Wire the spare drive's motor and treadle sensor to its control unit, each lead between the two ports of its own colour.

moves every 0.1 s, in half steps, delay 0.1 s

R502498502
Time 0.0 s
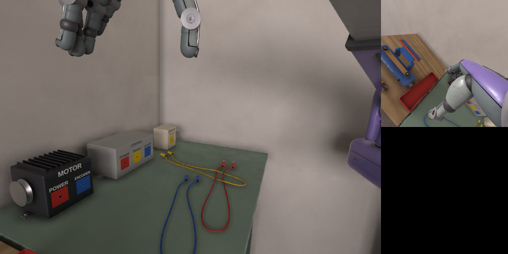C513 R487491302500600500401500516093t515490622i521603619m504605623r487605619l472601598e535451314

Rm500499500
Ri498500500m500485501r500493502l500498501
Ri496500500m500461494r500464501l501481507
Ri495500500m501442477r501441485l504457503
Rm502447465r503437465l509439482
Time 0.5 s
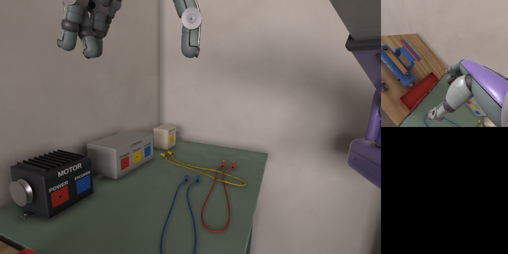C513 R487492302500600500401500516086t515490622i519603619m504580622r487585623l472592603e535451314

Rm502468470r505459461l509450468
Ri499500500r503482470l507472469
Rm501496493r501497490
Rm500499497r500499493l502498494
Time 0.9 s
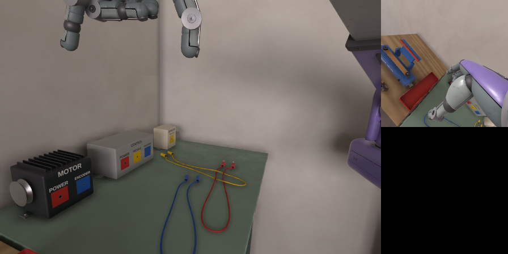C513 R487492302500600500401500516065t515490622i516603619m506537589r491532582l481534575e535451314

R502498508t500504500i500497501l501499497
R505500515t500507500i500494502
R511500530t500510500i499491503
R516502548t500511500i499490503
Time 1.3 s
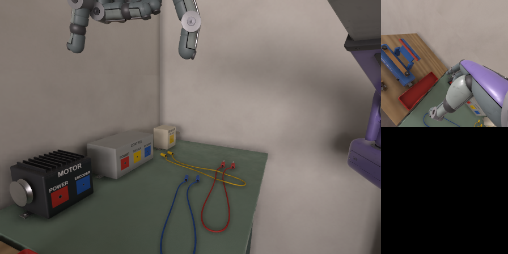C513 R487492304500600500401500516058t515495622i516599620m506536587r491532579l482532570e535451315

R521506569498502498500t500511496i499489497
R525508589498504498500t500512489i500489491
R530508604497506497500t500510487i501489486
R535510617495508495500t501509488i502490486
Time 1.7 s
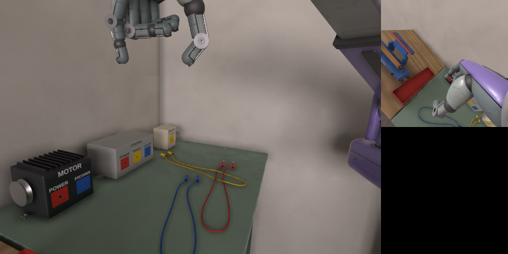C513 R492493318501600499402501518036t515510616i515585617m506536587r491532578l482532570e539453327

R535512627494512493500t501508492i502490491
R535514627494512493500t501509495i501490496
R537512627494512493500t501510497i501491499
R538512629495512495500t500504498i500495500
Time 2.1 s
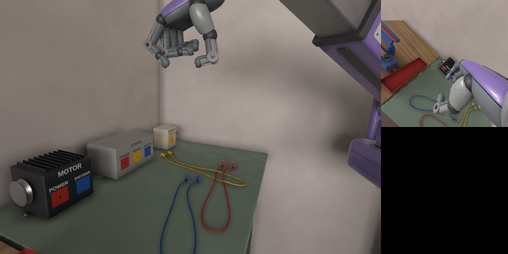C513 R499496344505600494403506525019t517520605i517573605m506536587r491532578l482532570e545455348

R538512629495512495500t500504499i500497500
R538514629494510493500
R538514629494510493500i500496499
R536512631494512493500t501510496i502487494m500499497r500499496l501500498
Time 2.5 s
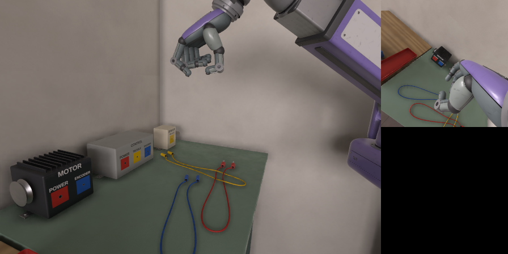C513 R507499370508599488406512532013t517525604i517569605m506536587r491532578l482532570e552458370

R535512627494512493500t501501500i500500499m501500500r500500499l501500501
R536512629494512493500t501500500i500503501m500500501
R538514629494512493500i499507503r500500501l500500502
R538514629494512493500
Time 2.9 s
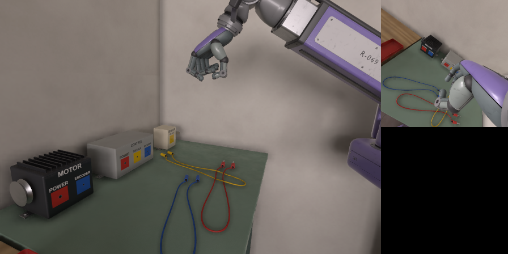C513 R515502396511598482410518539008t518528603i518567604m507536587r491532578l482532570e557460392

R537514627494510493500
R535512627495510495500
R535512625497510495500
R535514623496512493500
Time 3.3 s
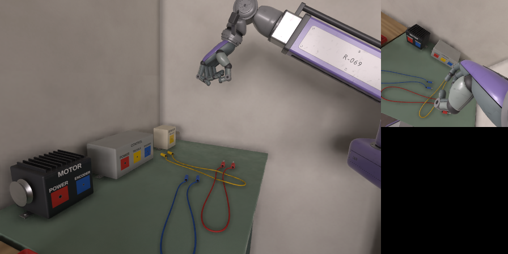C513 R523505422514596476414523545010t518527604i518568605m506536587r491531578l482532570e562462414

R533514614496510493500
R530512604497508495500
R525508589
R522506575500504498500
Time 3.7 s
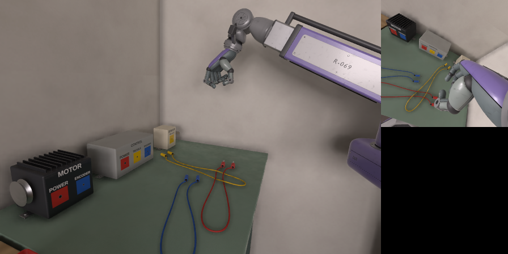C513 R529508445516595472418528549010t518527604i518568605m506536587r491531578l482532570e565464434

R517506560
R514506548
R511504534
R507500521
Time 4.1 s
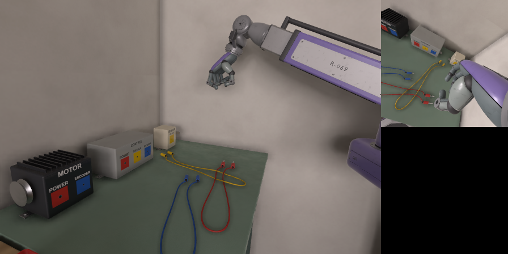C513 R533509456516594471418529550010t518527604i518568605m506536587r491531578l482532570e568464445

R504500511
hold
hold
hold
R500498500
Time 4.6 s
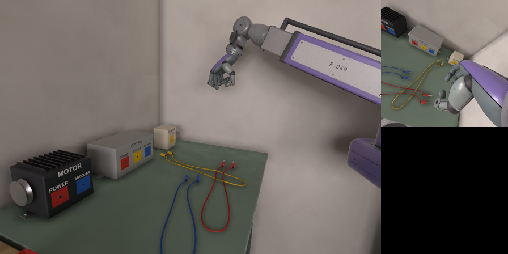C513 R533510459516595472419529550010t518527604i518568605m506536587r491531578l482532570e568465448

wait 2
R500500500
R490504502498500498500t500501500i500498500
R478512505497504495500t500506498i501494497m500499497r500499497l501500498
R461526510496514491500t500501500i500498499m500500499r500500499l501500500
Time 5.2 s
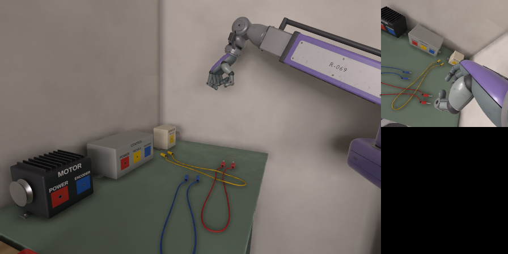C513 R532510459517594471419530550009t518527604i518567605m506536587r491531578l482532570e567465448

R450540513493530487500i500501500
R442548516495548485500m500501502r500500501
R440554517497564484500l500501501
R442556516503570485500m500500501
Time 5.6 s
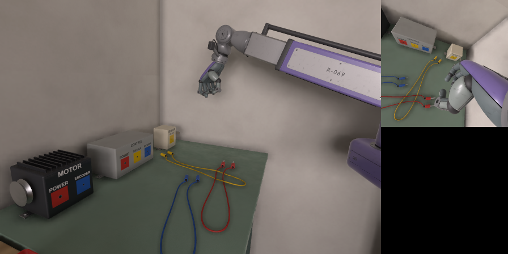C513 R521519461517591462438540567008t518528604i518567605m506536586r491531578l482532570e555469451

R446558514507572486500
R445560512512572489500
R447562511515574493500
R449564509520572498500
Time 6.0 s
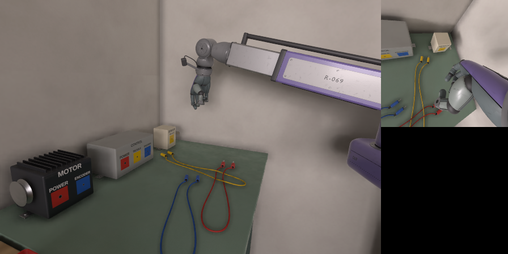C513 R509531464506592461483540590008t518528604i518567605m506536587r491531578l482532570e538478448

R449566509524570499500
R448568507527568502500
R450568507530566506500
R452570506535564509500
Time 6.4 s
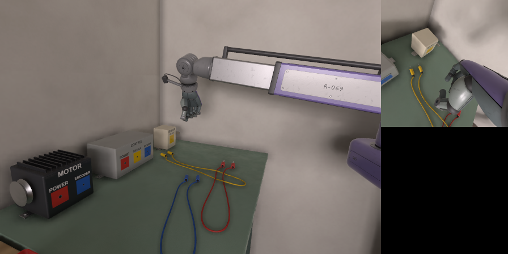C513 R498546467490597478530524592008t518528604i518567605m506536587r491531578l482532570e523491442

R456570505537560510500
R460570503535550513500
R464568502531540512500
R472560504522526506500
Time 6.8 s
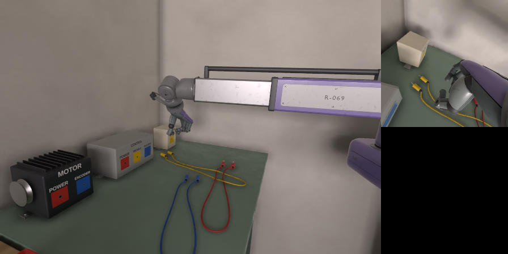C513 R488561469480598509563506578008t518528604i518567605m506536587r491531578l482532570e509509433

R478552505510514500500
R488538503503506497500
R496522501
R500508500
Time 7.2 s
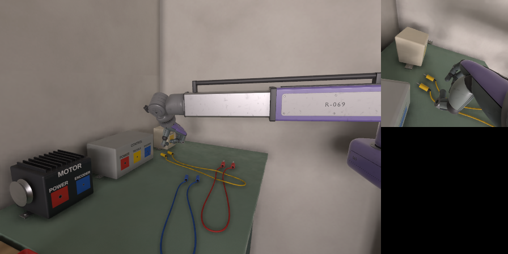C513 R484571470482597518570500571008t518528604i518567605m506536587r491531578l482532570e501521431

R502502502
hold
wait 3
R502496500
R502494502
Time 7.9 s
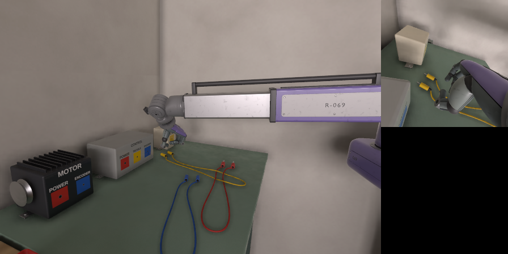C513 R484572470481597518570500571008t518528604i518567605m506536587r491531578l482532570e500522431

hold
hold
R504498499
hold
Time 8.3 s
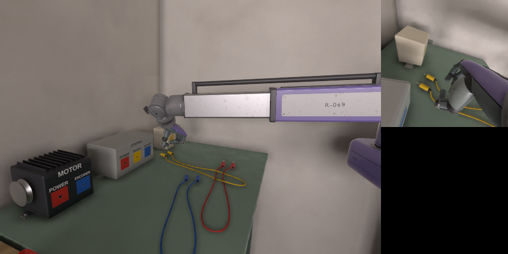C513 R484572470481597518570500571008t518528604i518567605m506536587r491531578l482532570e500522431

R500500502
R490510512500492500500
R480524523500484500500
R473536528500476500500
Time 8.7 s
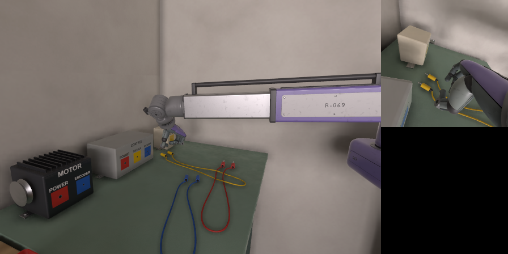C513 R483573472481597517567500574008t518528604i518567605m506536587r491531578l482532570e500523432

R472544531500470500500
R478546523500474500500
R489540515500482500500
R495530507
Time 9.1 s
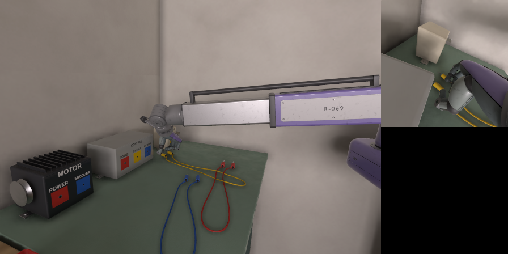C513 R477582477479597514553500585008t518528604i518567605m506536587r491531578l482532570e500530436

R500518502
R502510500
R502504500
hold
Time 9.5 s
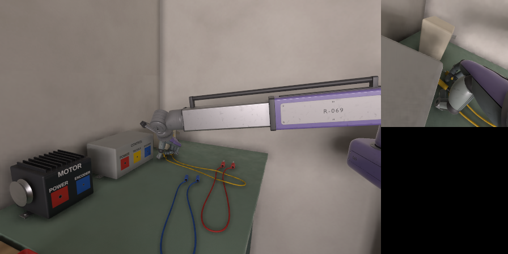C513 R477586477478597513551500586008t518528604i518567605m506536587r491531578l482532570e500535437

R502500500t500501500i500499500
Rt500505500i500496500
hold
Ri500496499
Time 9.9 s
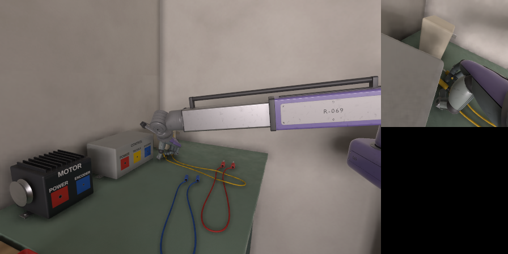C513 R477587477478597513551500586005t518530604i518565605m506536587r491531578l482532570e500535437

Ri501495499
Rt500501500
Rt500502500i501496499
Rt499503500i500496499
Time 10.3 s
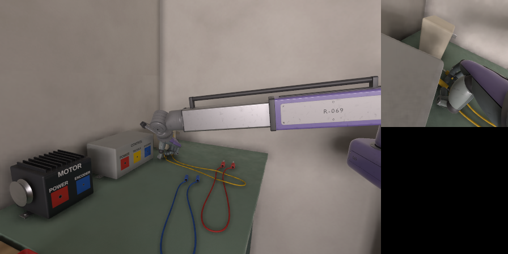C513 R477587477478597513551500586000t518533604i519560604m506536587r491531578l482532570e500535437

Rt500501500i499500500
Rt500503498i500496498m500500498r500500498l501500499
Rt501508495i502491495m500498496r500499496l501499496
Rt501512493i502488492m500498496l502499496
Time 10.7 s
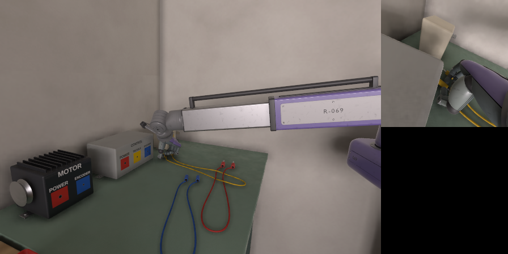C513 R477587477478597513551500586000t518535604i519559604m506536586r491531578l482532570e500535437

Rt501510494i502489493m500498496r500499496l502499496
Rt501513494i500488493m500498496r500499496l502500496
Rt502513493i495491495m500498496r500499496l501499496
Rt504513492m500499496r500499496l501499496
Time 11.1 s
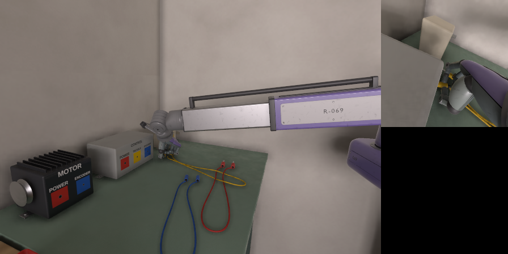C513 R477587477478597513551500586000t515536604i524555602m506533581r492530573l483531564e500535437

Rt505513491m501499496r500499496l500499496
Ri496491494m501499496r500499496
Rm500499496r500499496l500500497
Rt506513490m500499496r500499496
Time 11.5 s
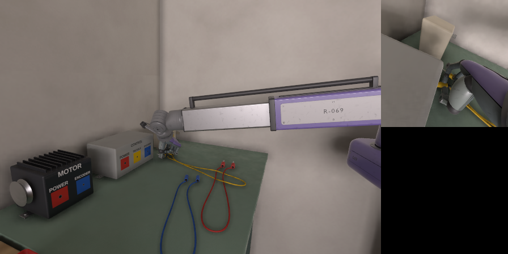C513 R477587477478597513551500586000t516537605i523556603m507532576r492529569l483530560e500535437

R502494500
R502476502i502490494m500500497r500500496l500501499
R507452503
R521420512506496499500
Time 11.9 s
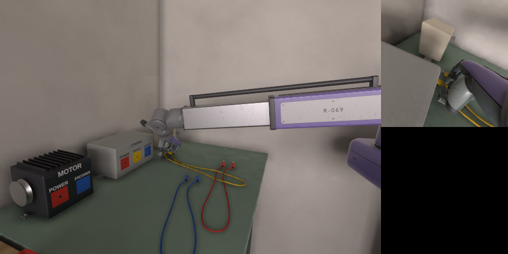C513 R477584477479597513551500586000t520537604i519557603m507531572r492528566l483531557e500533437

R540402524511492496500t501512491m500501498r500501498l501500500
R566418543517490492500
R586448559519490492500
R591484572519490492500
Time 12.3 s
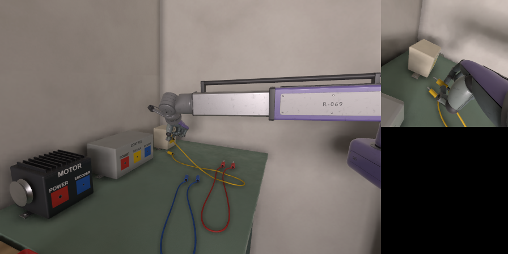C513 R487567484481596520546491588000t520537604i519557603m507532570r492529565l483531556e508521438

R582514579517490492500
R549544577515492493500
R514556566511494494500
R487544546507498496500
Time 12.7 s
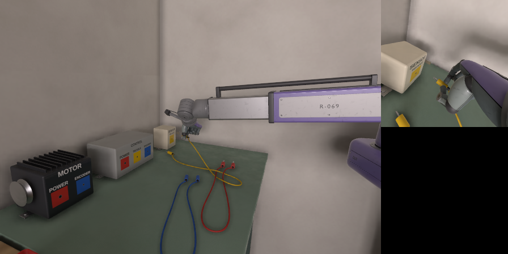C513 R500572500485594529540479589000t520537604i519557603m507532570r492529564l483531556e523526447

R479524525
R485508507
hold
hold
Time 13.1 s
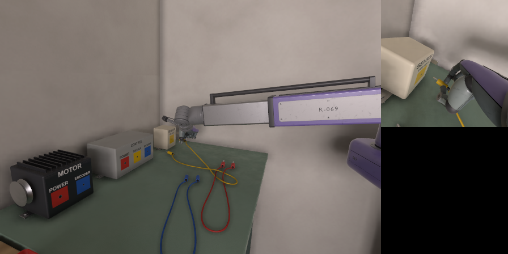C513 R497577505486594531539476589000t520537604i519557603m507532570r492529564l483531556e519533452

Rt500513490i502490494r500500498
hold
hold
hold
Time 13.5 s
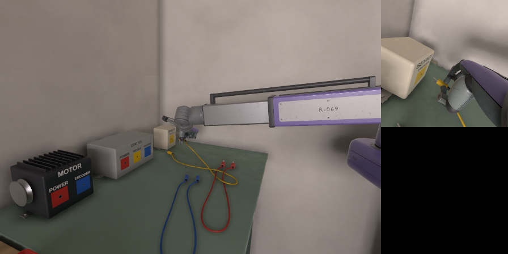C513 R497576504486594531539476589000t519537604i520557603m507532570r492529564l483531556e519533451

R497498503496494493500
R493498504492490483500
R491498504491490479500
R488498503492490481500
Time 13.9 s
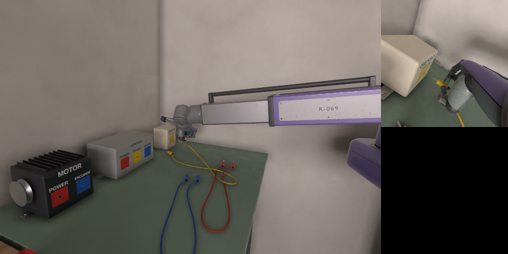C513 R496577505492596528533477591000t519537604i520557603m507532570r492529564l483531556e518532453

R485498505495494487500
R483498508
R483498508
R487496507
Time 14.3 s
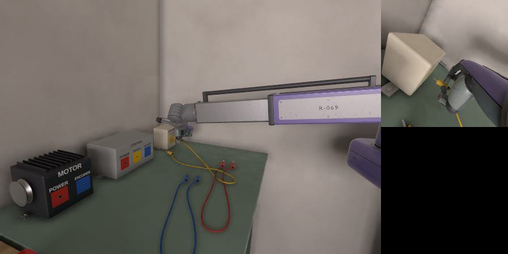C513 R493577506498597525528477593000t519537604i520557603m507532570r492529564l483531556e512531455

R491496504
R495498503
R495498503
R493498504
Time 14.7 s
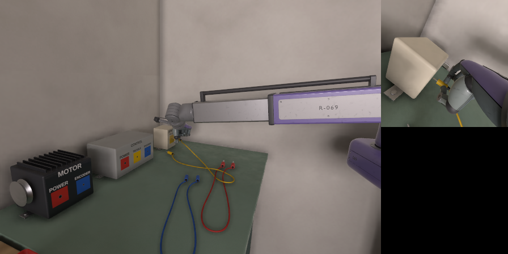C513 R491577507498597525528477593000t519537604i520557603m507532570r492529564l483531556e510531456

R493498504
R493498504
hold
hold
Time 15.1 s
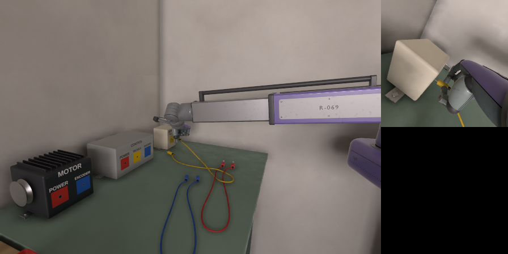C513 R490576507498597525529477593000t517537604i519557603m507532570r492529564l483531556e509531457

hold
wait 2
R503502497
R511502494i502490495
R517502492
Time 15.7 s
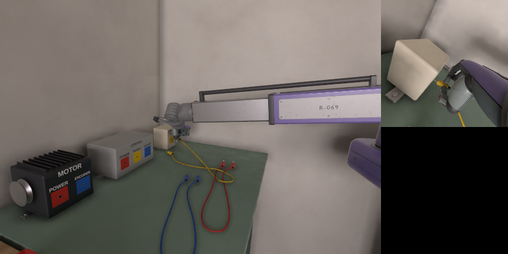C513 R491577507498597525529477593000t518537604i520557603m507532570r492529564l483531556e509531457

R519498492
R517498494t502513490i498487492
R515498495t500508497i498491494
hold
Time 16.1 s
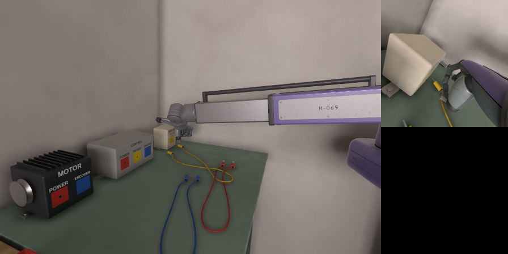C513 R494577506498597525528477593000t518543600i521552601m507532570r492529564l483531556e512531455

Rt501509496i502491493
Rt502509496i502490493
Rt502509495
R504494499498506502500i502491493r499500499l500500501
R512480497494522511500t501501499i501498497m500500504r499500503l500500502
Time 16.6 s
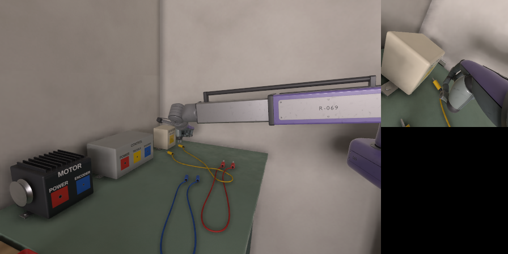C513 R494577505498597525529477593000t517543601i520552602m507532570r492529564l483531556e513531455

R521468493491538522500t500491502i499509501m500501507r499502510l500501507
R530462489488554531500t500485504i498516503m500502513r500501509l499501513
R534468489486560532500t499486503m499502512r500501506
R534486489489548525500t500490503m499503510r500501503
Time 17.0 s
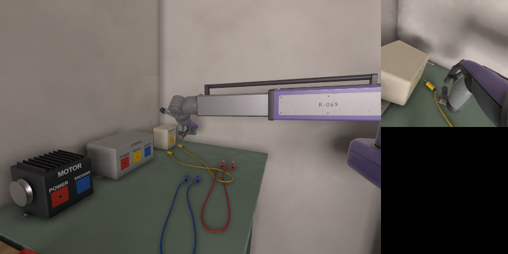C513 R498571504488597520558490581000t517534604i519563604m507533579r492530573l482531565e513525457

R528504490493530514500t500496500r500501503l500501504
R517506494497514507500i499500500r500501503
hold
hold
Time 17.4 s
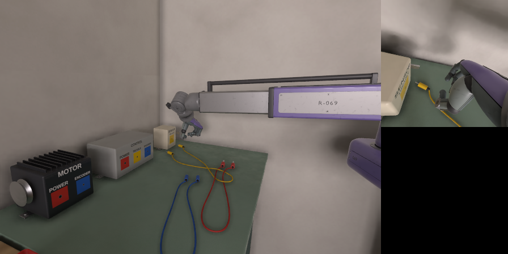C513 R503571502482596519573500569009t517527604i518568605m506536586r492531577l482532570e516521458

Rt500501500
R502498500
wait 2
R490512512
R479526525498500500500
R469540535
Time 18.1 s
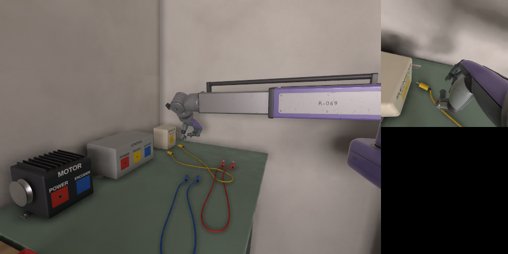C513 R501573504482597519573500569008t517528604i517568605m506536587r492531578l482532570e515522459

R469548535
R477548527
R487542517
R495530507
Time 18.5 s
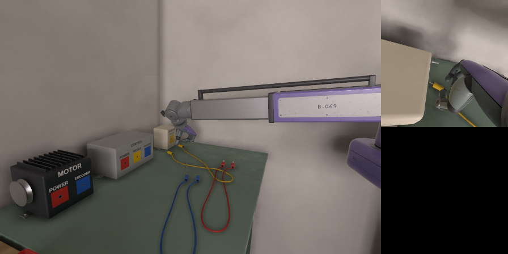C513 R495582510482597518573500569008t517528604i517568605m506536587r492531578l482532570e508530466

R500518502
R502508500
R502506500
hold
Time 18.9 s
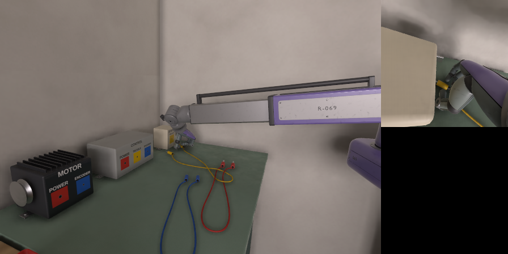C513 R495586511482597518573500569008t517528604i517568605m506536587r492531578l482532570e508535467

Rt500503500i500498500
Rt500504500i500496500
hold
Rt500503500i500496500
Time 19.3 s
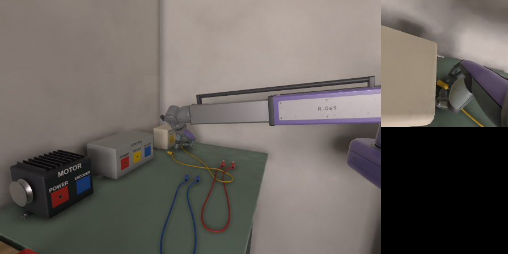C513 R495587511482597518573500569005t517531604i518566605m506536587r492531578l482532570e508535467

Ri501496499
Ri501496499
Rt501502500i501496499
Rt500503500i500495499
